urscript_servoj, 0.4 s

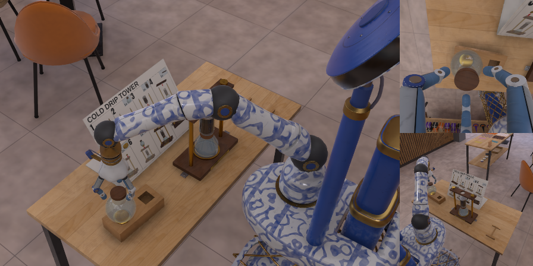R joints -32 47 13 63 -10 71 162, 518 366 192, 0 0 -100, -47 -88 0, 71, tips 0 -43 147, 38 22 147, -38 21 147. Torso joints 471. Base. Camera -211 1041 1435, 38 -59 -71, -84 -55 1
servoj([-0.5540, 0.8222, 0.2307, 1.0977, -0.1771, 1.2416, 2.8362])
rq_move(128)
set_thumb([0.000, -0.043, 0.147])
set_index([0.038, 0.022, 0.147])
set_middle([-0.038, 0.021, 0.147])
set_torso([0.471])
set_base([0.000, 0.000, 0.0000])

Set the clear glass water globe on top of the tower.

servoj([-0.5563, 0.8435, 0.2218, 1.1394, -0.1780, 1.1752, 2.8399])
rq_move(154)
set_thumb([0.000, -0.036, 0.147])
set_index([0.031, 0.017, 0.147])
set_middle([-0.030, 0.018, 0.147])
